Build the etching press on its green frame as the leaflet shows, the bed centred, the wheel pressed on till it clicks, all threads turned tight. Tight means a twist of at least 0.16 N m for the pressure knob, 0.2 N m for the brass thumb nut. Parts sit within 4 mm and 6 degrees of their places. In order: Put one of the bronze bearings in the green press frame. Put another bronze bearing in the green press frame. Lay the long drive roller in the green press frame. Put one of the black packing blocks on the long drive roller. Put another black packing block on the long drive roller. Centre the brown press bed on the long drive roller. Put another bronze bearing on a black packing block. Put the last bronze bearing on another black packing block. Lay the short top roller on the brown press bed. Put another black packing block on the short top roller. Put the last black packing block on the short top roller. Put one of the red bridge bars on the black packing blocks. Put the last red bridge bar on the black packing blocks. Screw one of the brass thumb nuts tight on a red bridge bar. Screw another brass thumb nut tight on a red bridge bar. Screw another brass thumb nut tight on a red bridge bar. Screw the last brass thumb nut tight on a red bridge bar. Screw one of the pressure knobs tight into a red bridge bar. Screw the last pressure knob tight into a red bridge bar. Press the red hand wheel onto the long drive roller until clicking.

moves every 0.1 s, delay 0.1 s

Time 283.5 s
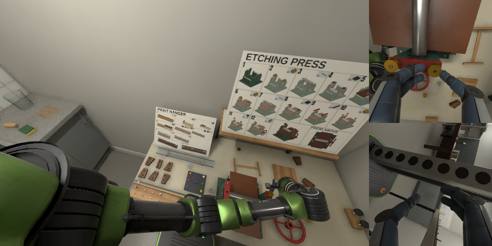C550 R575740212408531475480409463039t500471645i512528646m488528646e550661226 L607681284500600500525500597029t500526645i512481646m488480646e516634260

L502498527m500497501
L474499519
L453500516i500499500
L447500517
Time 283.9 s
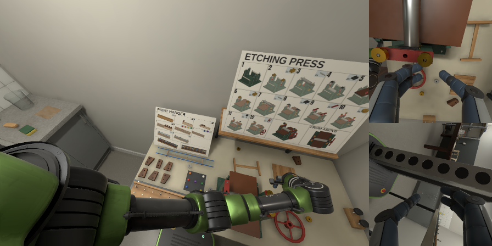C550 R575740213408531475480409463039t500471645i512528646m488528646e549661227 L610681290500600499526501597034t500526645i512474647m488476647e519630264

L460499497i500506499
L479500474
L505500469i500501500m500505499
L525500479m500501499
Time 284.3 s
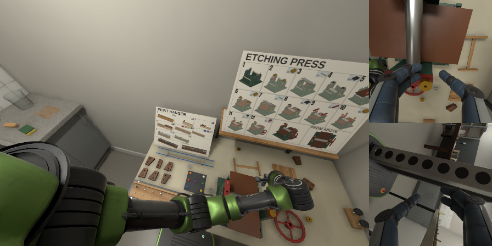C550 R576740212408531475480410463039t500471645i512528646m488528646e551661227 L598681290501600500526500597034t500526645i512475647m488474647e509641263

L534499485
L536499485
L534499501
L527499522t500495499
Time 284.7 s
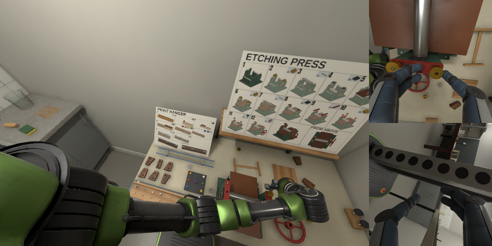C550 R575740212408531475480409463039t500471645i512528646m488528646e550661227 L606681284500600500525500597038t500530646i512475647m488475646e516634260

L502498528
L474498519t500500501
L454499516t500501500
L447500517
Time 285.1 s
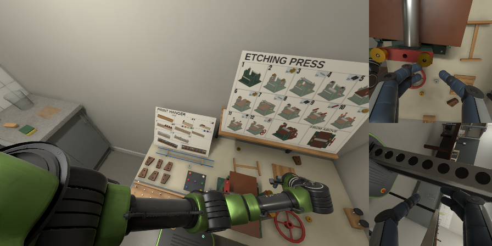C550 R575740213408531475480409463039t500471645i512528646m488528646e549661227 L610681290500600499526501597035t500526645i512472647m488475646e519630264

L460500497i500506499
L478500474m500507499
L505500469i500501500
L524500479m500502500
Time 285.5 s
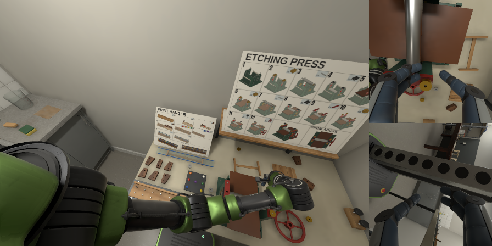C550 R576740212408531475480409463039t500471645i512528646m488528646e550661227 L598681290501600500526500597035t500527645i512475647m488474646e509641262

L534500485
L535499486t500499500
L534499501
L527498522t500494499
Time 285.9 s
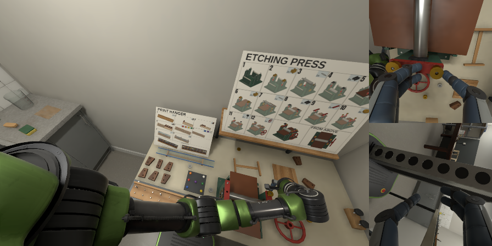C550 R575740212408531475480409463039t500471645i512528646m488528646e550661227 L606682284500600500525500597038t500530646i512475647m488475646e516634260

L502498527t500498500
L474498519
L454500516
L448500517
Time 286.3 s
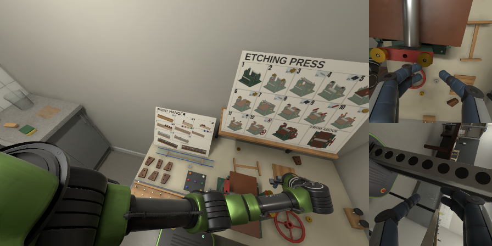C550 R575740212408531475480409463039t500471645i512528646m488528646e549661227 L610681290500600499526501597034t500526645i512473647m488475646e519630263

L460499497
L478500474
L505500469
L524500480
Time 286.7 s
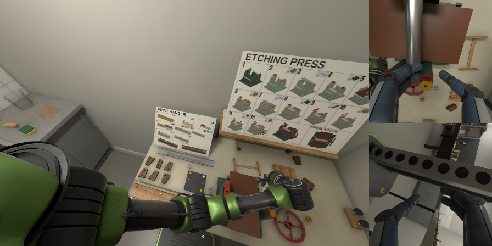C550 R575740212408531475480409463039t500471645i512528646m488528646e550661227 L598681290501600500526500597034t500526646i512475647m488474647e509641263

L534499485
L536499485
L535499500
L527499522t500495499
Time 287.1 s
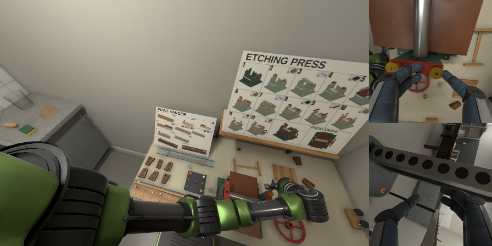C550 R576740212408531475480409463039t500471645i512528646m488528646e550661227 L606682284500600500525500597038t500530646i512475647m488475646e516634260

L502498528
L473499520t500500499
L453499516t500501500
L447500517t500501500
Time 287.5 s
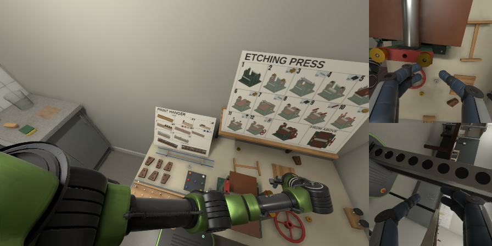C550 R575740213408531475480409463039t500471645i512528646m488528646e549661227 L610681290500600499526501597035t500525645i512472647m488475646e519630264

L460499497
L479500474
L505500469
L525500479m500501500
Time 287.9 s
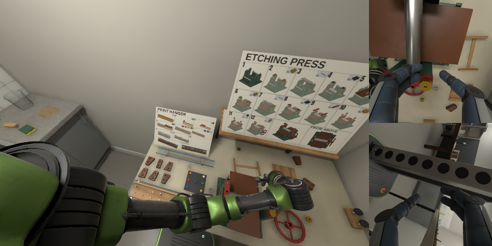C550 R576740212408531475480409463039t500471645i512528646m488528646e550661227 L598681290501600500526500597035t500526645i512475647m488474647e509641263

L534500485
L535499485
L534499501t500496500
L527498522t500494500
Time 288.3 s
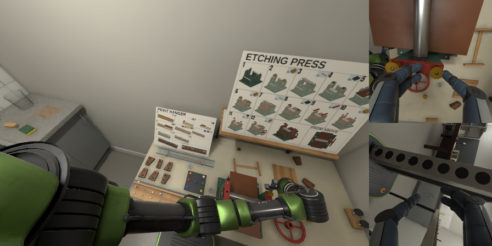C550 R575740212408531475480409463039t500471645i512528646m488528646e550661227 L606682284500600500525500597038t500530646i512475647m488475647e516634260

L502498528t500498500
L474499519
L454500516
L448500516
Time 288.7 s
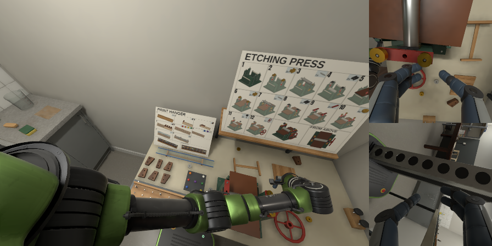C550 R575740212408531475480409463039t500471645i512528646m488528646e549661227 L610682290500600499526501597035t500526646i512473647m488475647e519630263

L460499497
L478500474
L504500469m500505499
L524500480m500502500
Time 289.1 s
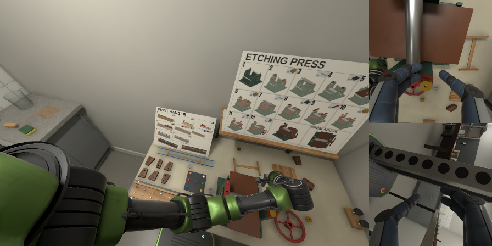C550 R576740212408531475480409463039t500471645i512528646m488528646e550661227 L598682290501600500526500597034t500526646i512475647m488474647e509641262

L534499486
L536498486
L535498500
L528499521t500495499
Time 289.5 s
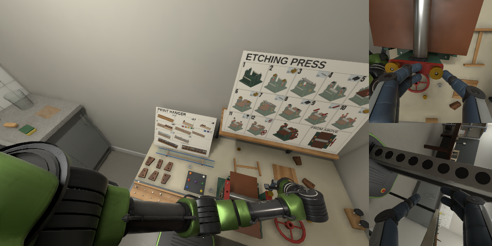C550 R576740212408531475480409463039t500471645i512528646m488528646e550661227 L606682284500600500525500597038t500530646i512475647m488475647e516634260

L502499527
L474499520t500499500
L453499516t500501500
L448499517t500501500
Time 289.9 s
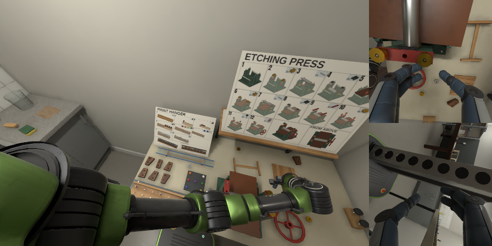C550 R575740213408531475480409463039t500471645i512528646m488528646e549661227 L610682290500600499526501597034t500525645i512473647m488476647e519630264

L460499497
L478500474
L505500469m500505499
L525500479m500501500
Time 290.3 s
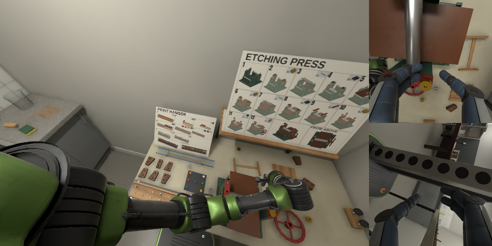C550 R576740212408531475480409463039t500471645i512528646m488528646e550661227 L598682290501600500526500597035t500526646i512475647m488474647e509641263

L534499485
L535499486t500499500
L534499501
L530499522t500494499
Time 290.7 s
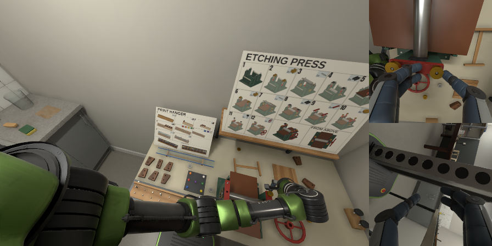C550 R575740212408531475480409463039t500471645i512528646m488528646e550661227 L606682284500600500525500597038t500530646i512475647m488475647e516634260

L520498529t500498500
L510498520
hold
hold
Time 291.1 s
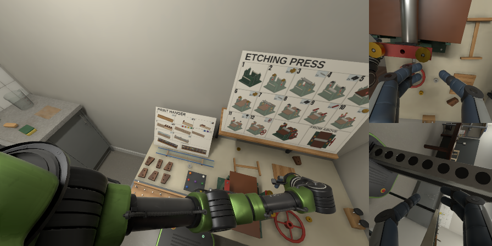C550 R575740212408531475480409463039t500471645i512528646m488528646e550661227 L614682291500600500526501597033t500526646i512475647m488475647e524625264

hold
hold
L499499499
L496499500
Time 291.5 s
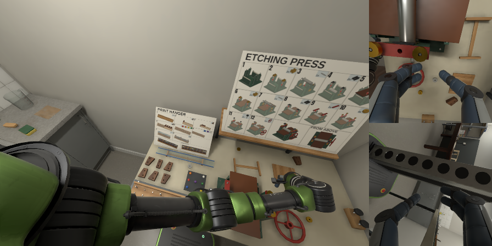C550 R575740212408531475480410463039t500471645i512528646m488528646e550661227 L615682291500600500526500597033t500526646i512475647m488475647e524624264

L480499499
L462499499
L449500507
L445501514
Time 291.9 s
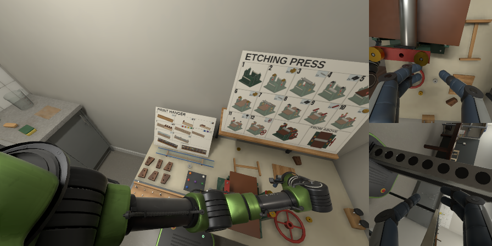C550 R575740212408531475480409463039t500471645i512528646m488528646e549661227 L611681291501600499526500597035t500526646i512473647m488475647e519630263

L459499497
L478500475m500506498
L505500470
L525500480m500501500
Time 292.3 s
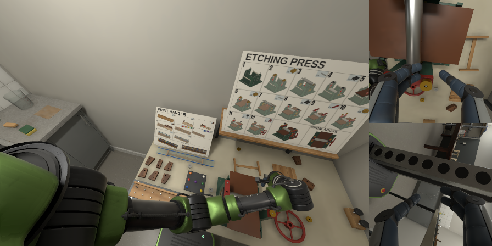C550 R576740212408531475480409463039t500471645i512528646m488528646e550661227 L598682290501600500526500597034t500526646i512475647m488474647e508641262

L535499485
L536499486
L535499501t500496499
L527498522
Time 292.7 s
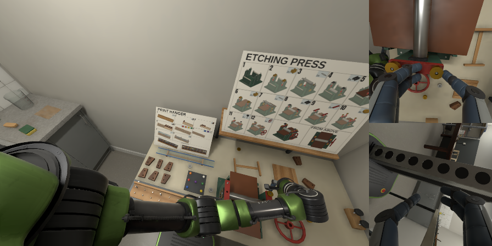C550 R576740212408531475480409463039t500471645i512528646m488528646e550661227 L606682284500600500525500597038t500530647i512475647m488475647e516634260

L502498527
L474498519
L453500516
L447500517
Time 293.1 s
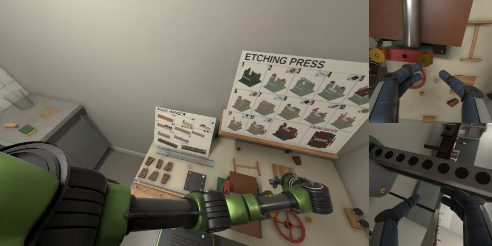C550 R575740212408531475480409463039t500471645i512528646m488528646e549661227 L610682290500600499526501597035t500526646i512473647m488475647e519630263

L460500497
L479500474m500506498
L505500469m500505499
L524499480m500501500
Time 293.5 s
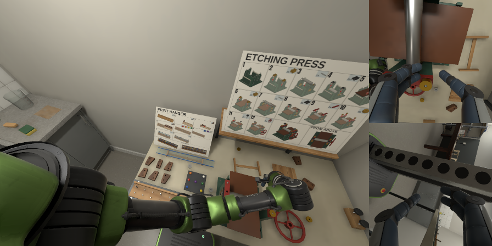C550 R576740212408531475480409463039t500471645i512528646m488528646e550661227 L598682290501600499526500597034t500526646i512475647m488474647e509641262

L534499485
L536498485
L535499500
L527499522t500495499
